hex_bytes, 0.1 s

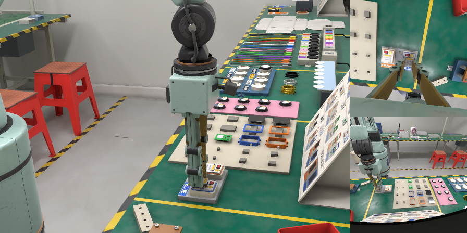R 30 514 942, 0 100 0, -28 0 -96, 25. Camera 1371, -1 37 93, 100 4 0

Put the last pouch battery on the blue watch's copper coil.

80080080D800800800C56
